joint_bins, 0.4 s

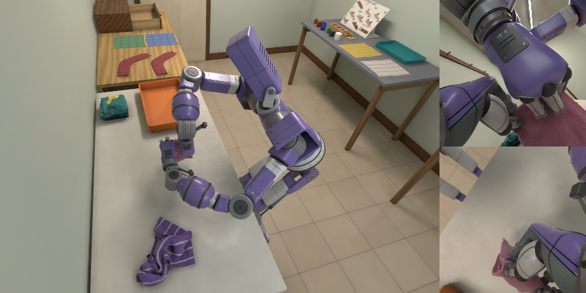R joints 136 14 -103 96 99 -100 -10, 446 -75 152, -1 -85 -53, 0 53 -85, 2, tips 14 31 125, 21 48 125, 6 48 126, -13 47 122. L joints 80 25 -50 82 138 -50 -82, 530 -80 161, 0 -85 -53, 1 53 -85, 3, tips 18 -35 124, 22 -52 126, 9 -53 127, -13 -47 122. Torso joints 344. Base. Camera 593 802 1034, -24 -66 -71, -96 29 5

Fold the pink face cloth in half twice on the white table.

128 128 128 128 128 128 128 0 128 128 128 128 128 128 128 128 128 128 128 128 128 128 128 128 128 128 128 1 128 128 128 128 128 128 128 128 128 128 128 128 128 128 128 128
